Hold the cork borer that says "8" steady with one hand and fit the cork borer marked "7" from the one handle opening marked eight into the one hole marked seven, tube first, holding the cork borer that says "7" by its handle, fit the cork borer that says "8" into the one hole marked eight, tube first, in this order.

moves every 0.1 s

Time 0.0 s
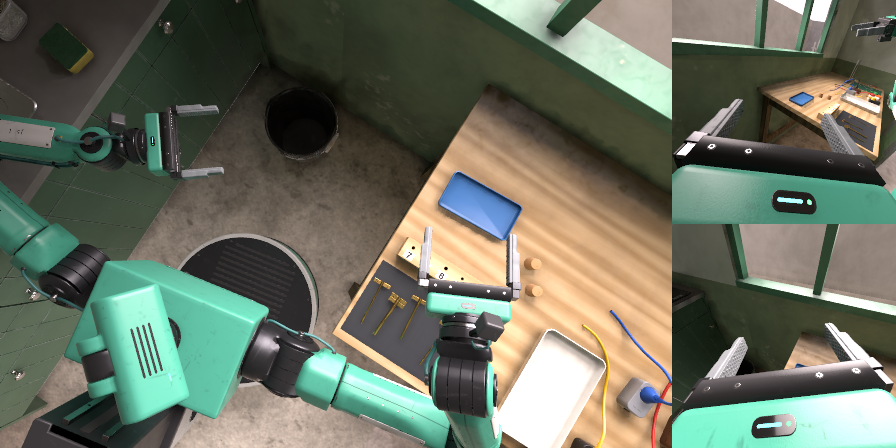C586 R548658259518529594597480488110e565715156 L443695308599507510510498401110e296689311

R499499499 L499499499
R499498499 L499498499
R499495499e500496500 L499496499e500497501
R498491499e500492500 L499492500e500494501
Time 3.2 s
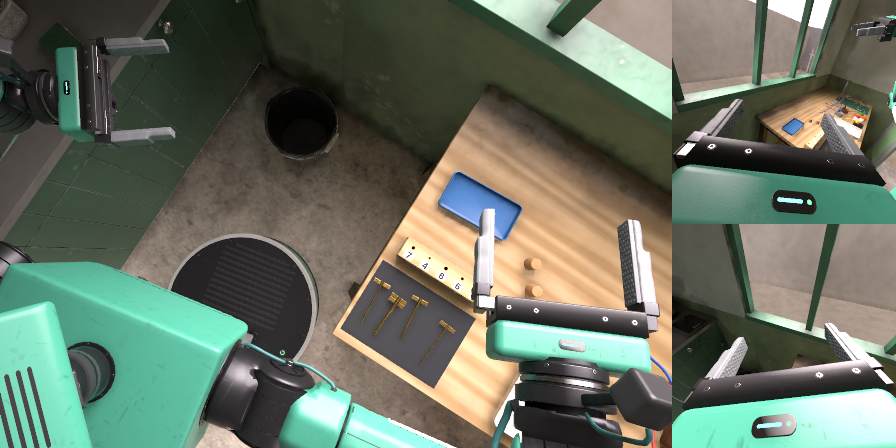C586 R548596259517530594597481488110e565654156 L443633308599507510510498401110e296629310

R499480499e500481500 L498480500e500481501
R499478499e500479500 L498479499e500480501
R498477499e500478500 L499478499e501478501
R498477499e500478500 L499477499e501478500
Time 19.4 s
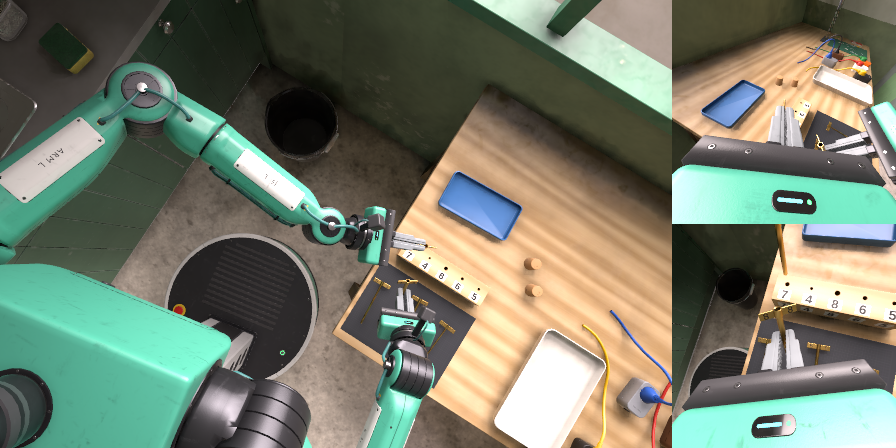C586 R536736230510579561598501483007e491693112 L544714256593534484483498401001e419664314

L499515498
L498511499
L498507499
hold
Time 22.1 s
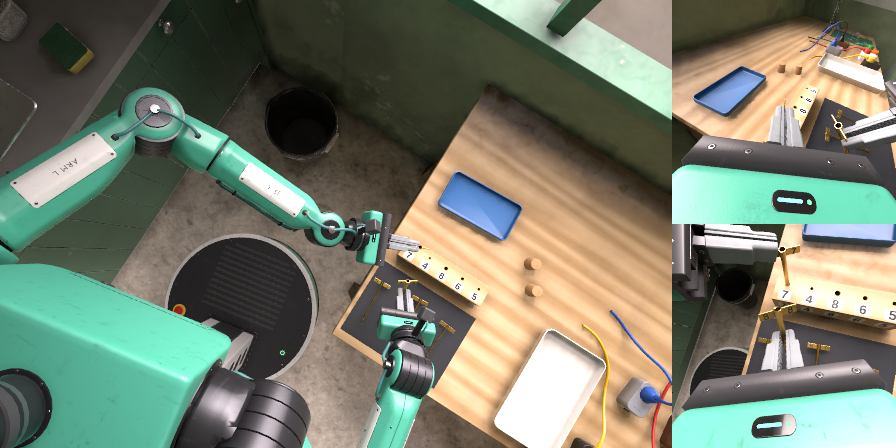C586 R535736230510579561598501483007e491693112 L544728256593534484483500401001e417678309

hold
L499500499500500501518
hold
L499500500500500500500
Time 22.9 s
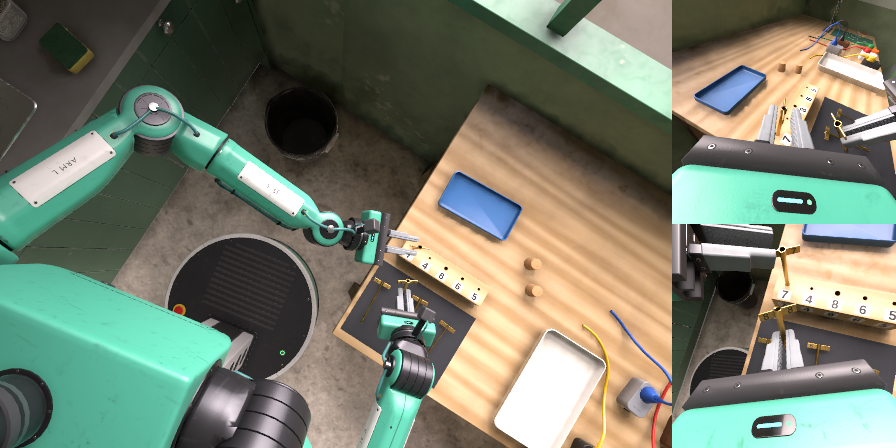C586 R536736230510579561598501483007e491693112 L542728256593534484483500401019e417677310

R503498501502499500500 L481489502
R507496504506498499500 L476483504
R512495507510498499500 L472476504
R517493509513497499500e503501501 L473470504
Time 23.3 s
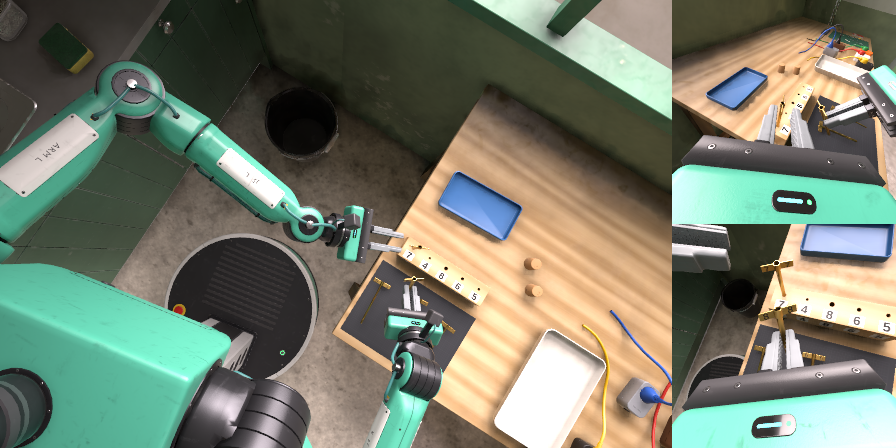C586 R540735233508572569599502486007e492692112 L532719258593534484483500401019e411671318

R522492510516496498500e499509506 L477469503
R524491511517496498500e498513509 L482473502
R525490511518496498500 L488480501
R525490512518496498500 L493488500
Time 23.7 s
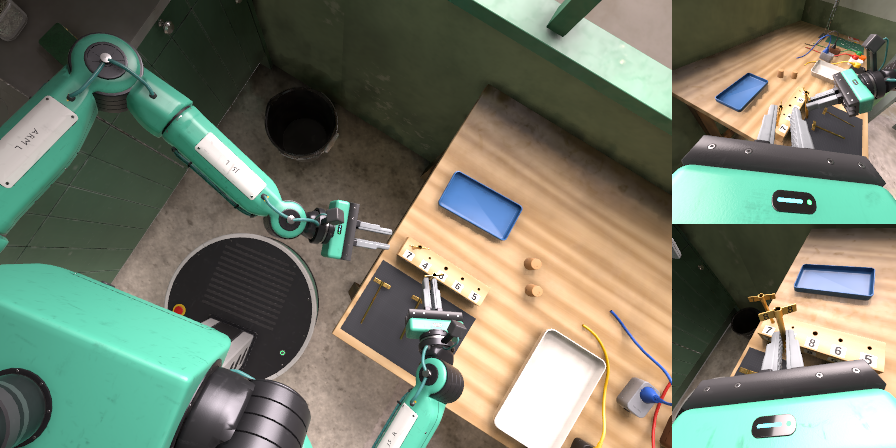C586 R551732238505552585600502493007e493696115 L525710259593534484483500401019e407661324

R525491511518497498500 L497495499
R523492510517497499500
R520494509515497499500e501523522
R515498507512497498500e504517518
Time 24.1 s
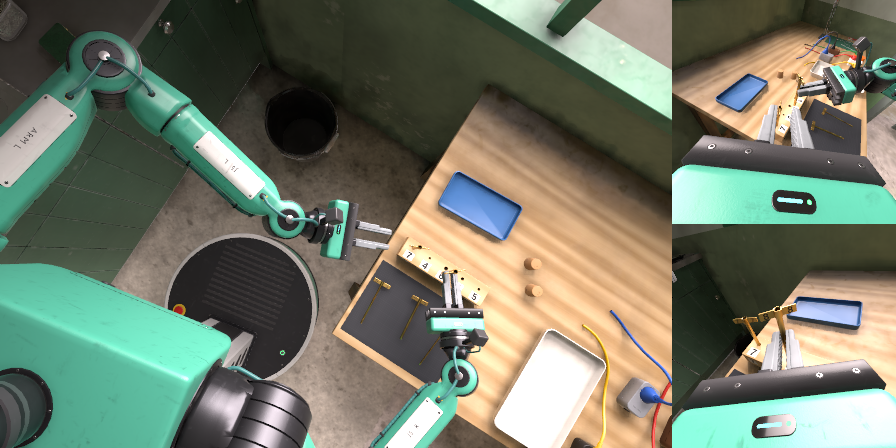C586 R561729242502531595600501498007e493706123 L525709259593534484483500401019e407660324

R510502504508498499500e502514516
R505504502505499499500e499511512
R501505501e499507507
R499504500
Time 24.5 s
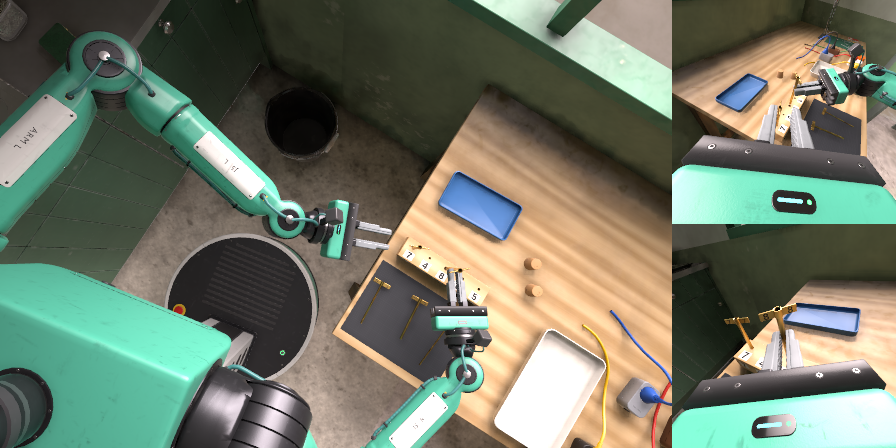C586 R563731243500525597600500500007e493710128 L525709259593534484483500401019e407660324

hold
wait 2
R499500500
R499502500499500501500
R499504500
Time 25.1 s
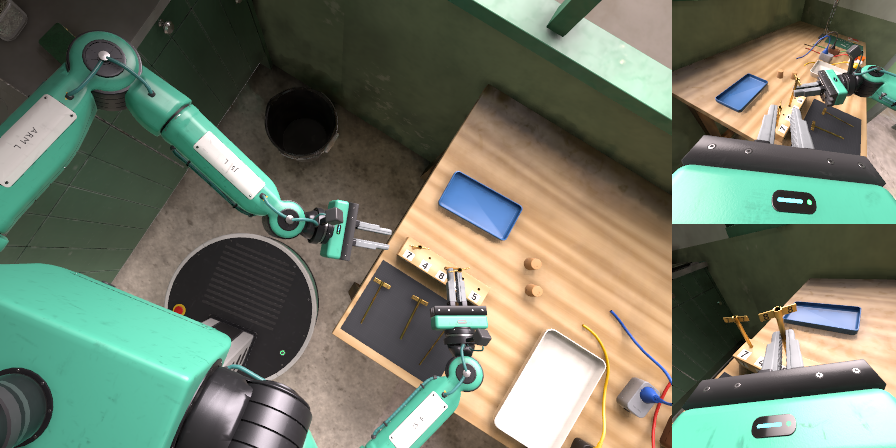C586 R564732243500525597600500500007e493710128 L525709259593534484483500401019e407660324

R499504499
R498504499
R498504500
R499505500
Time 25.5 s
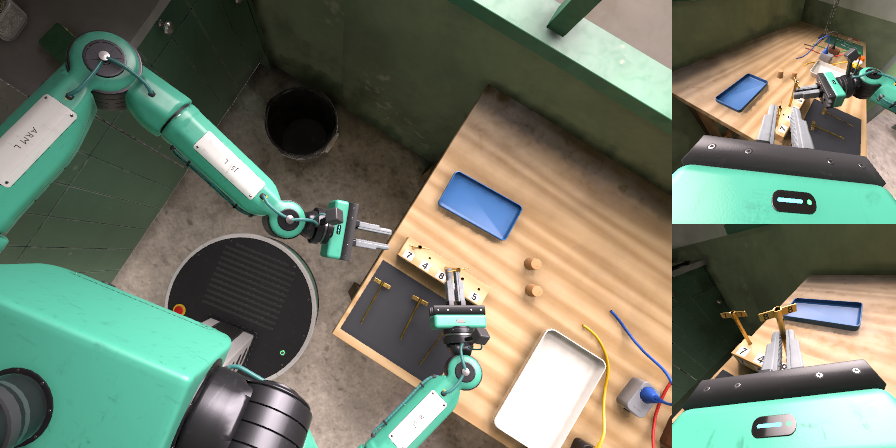C586 R563735243500526597600501500007e493711129 L525709259593534484483500401019e407660324

R499505500
R498504499
R498504499
R499504499
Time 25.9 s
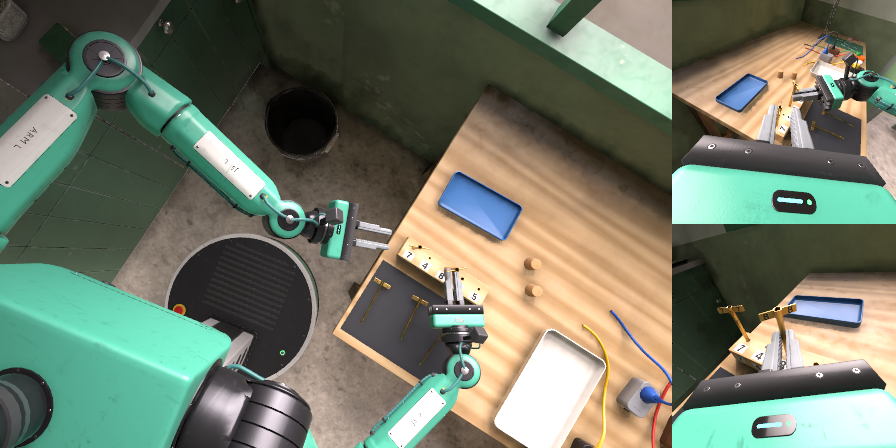C586 R563737243500526597600501500007e492712130 L525709259593534484483500401019e407660324

R499504499
R498505500
R498505500
R499504499
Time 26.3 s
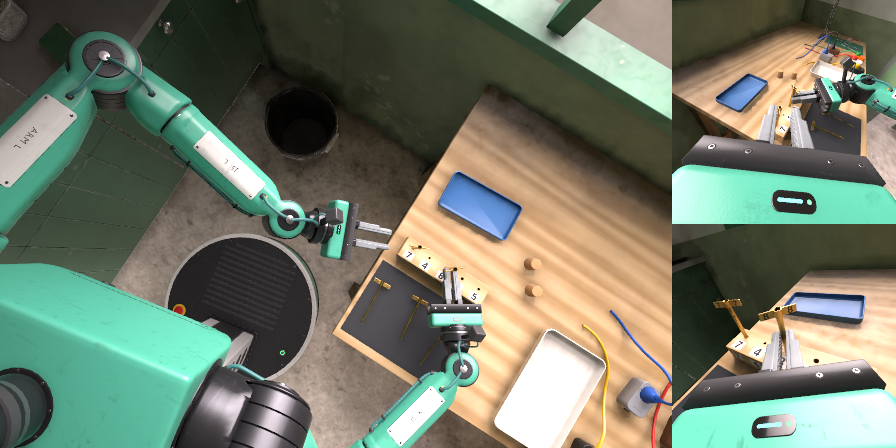C586 R563740243500526597600501500007e492713131 L525709259593534484483500401019e407660324

R499504499
R499503499
hold
hold
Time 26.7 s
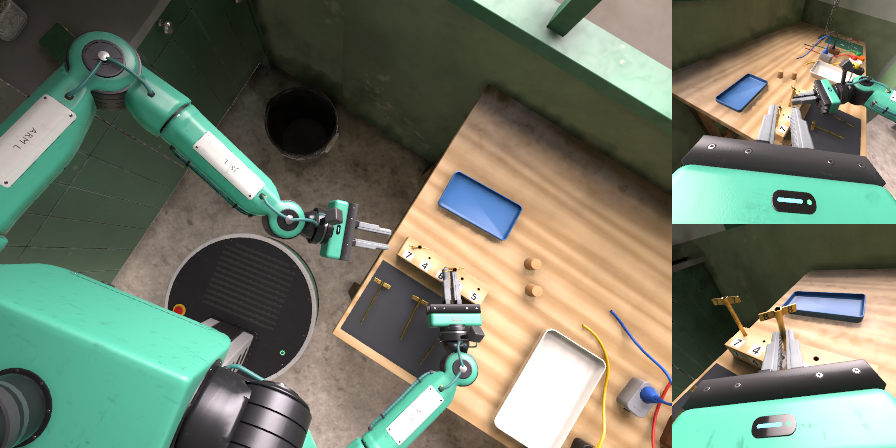C586 R563741243500525597600501500007e491714132 L525709259593534484483500401019e407660324

R499499500500500500500
hold
hold
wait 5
R499499499500500500519
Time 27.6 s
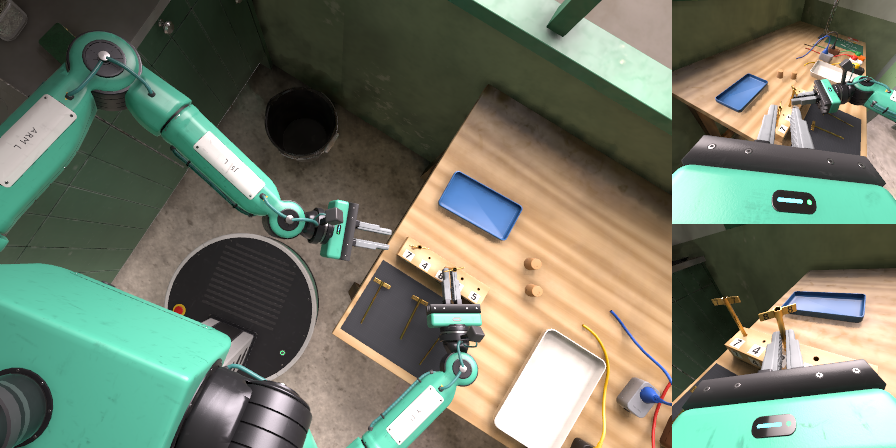C586 R563741243500525597600501500007e491714132 L525709259593534484483500401019e407660324

hold
hold
R499498500
hold
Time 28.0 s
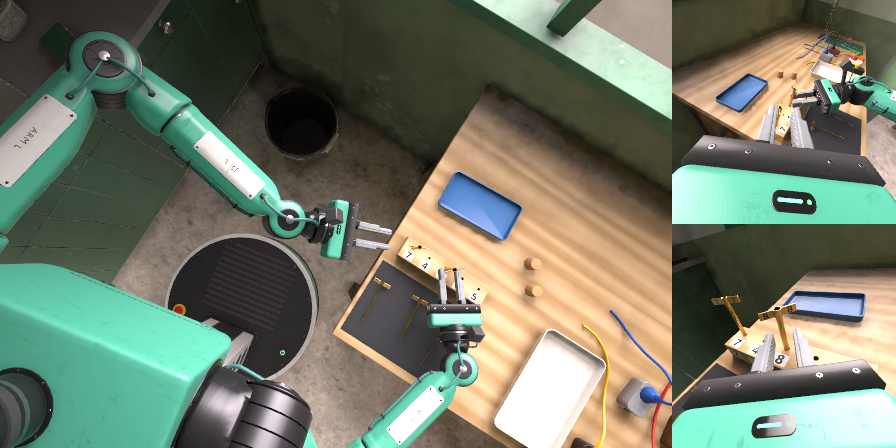C586 R563741243500525597600501500026e491714131 L525709259593534484483500401019e407660324

R499499498
R499501495499500500500
R499499489498500500500
R499495483498500500500
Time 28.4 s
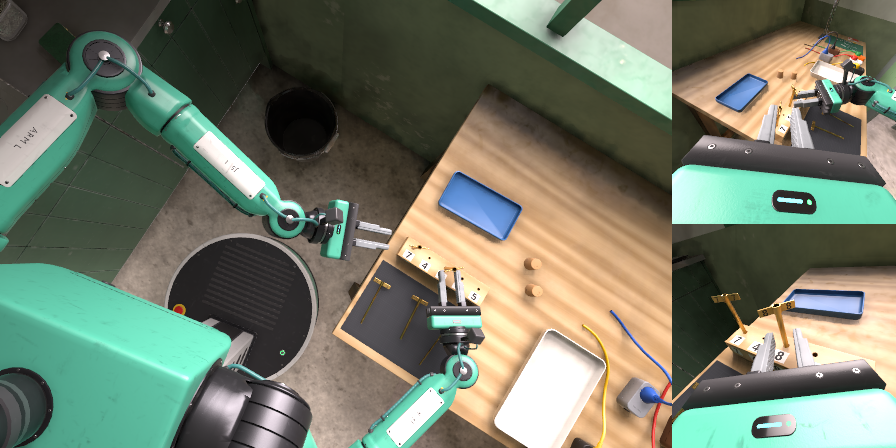C586 R563741241500526596600501500026e491713130 L525709259593534484483500401019e407660324

R499491477495500500500
R499486472492500500500
R499481469489500500500
R499477468486500500500
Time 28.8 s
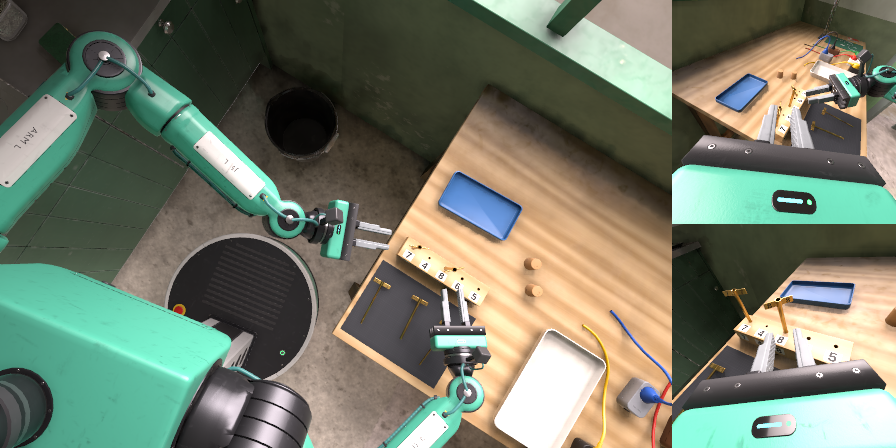C586 R563736229500537593600501499026e491702119 L525709259593534484483500401019e407660324

R499476471485499500500e512461473
R499479476487499500500e505475483
R499484482490500500500e500488492
R499489488493500500500e498497497
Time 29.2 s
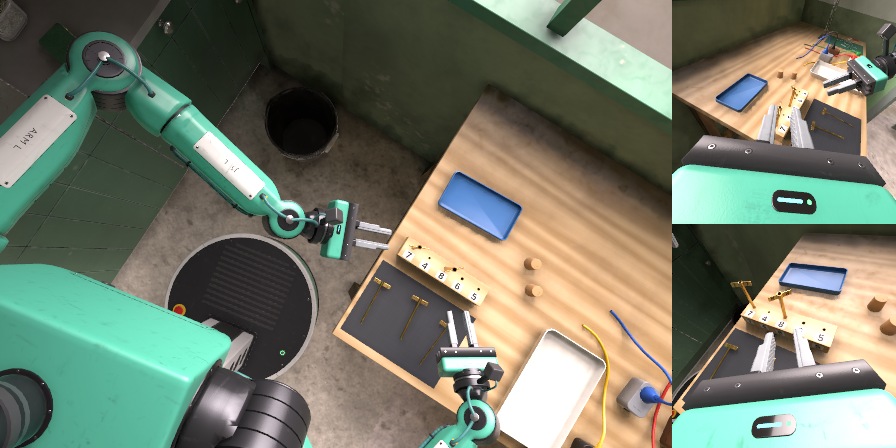C586 R563728219500555584600501499026e494690111 L525709259593534484483500401019e407661324

R499494493
R499497497499500500500
hold
hold
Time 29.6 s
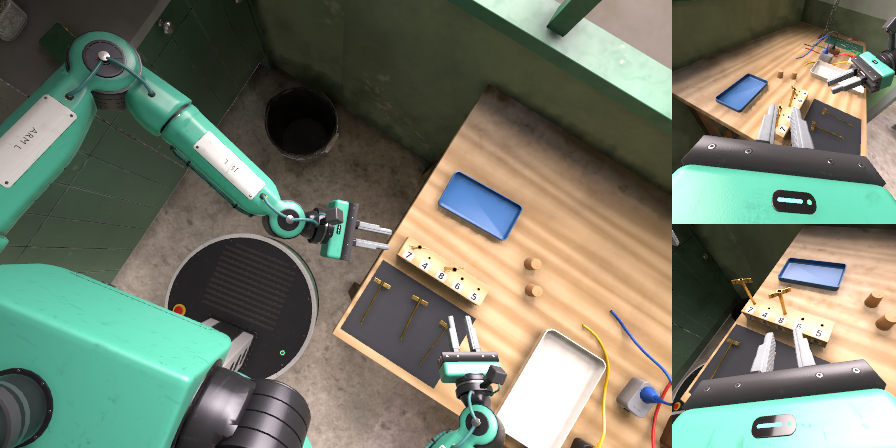C586 R563726217500558582600502499026e493689110 L525709259593534484483500401019e407660324

hold
hold
hold
hold
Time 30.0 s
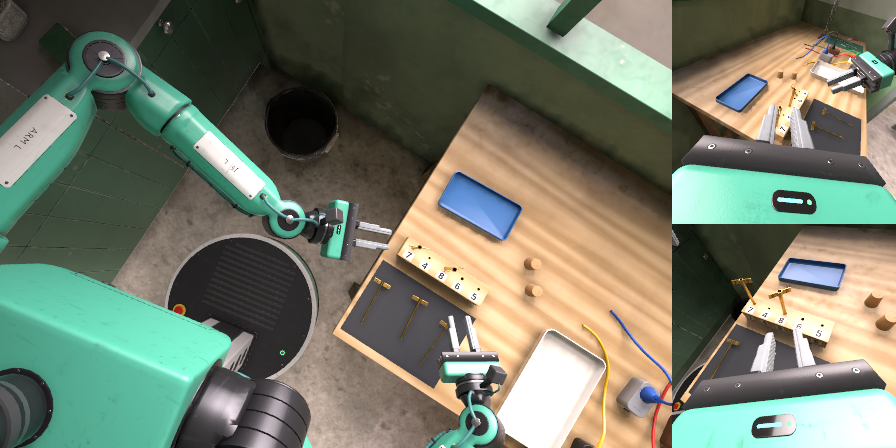C586 R563726217500557582600502499026e493689110 L525709259593534484483500401019e407660324

hold
hold
hold
hold
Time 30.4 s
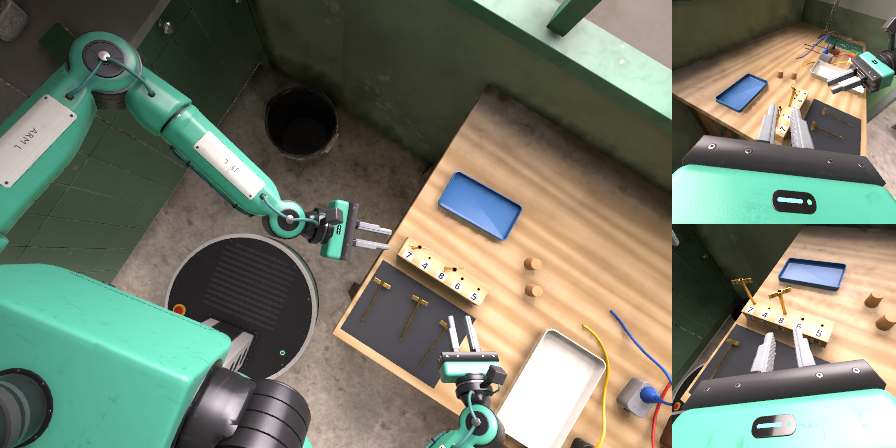C586 R563726217500557582600502499026e493689110 L525709259593534484483500401019e407660324

done
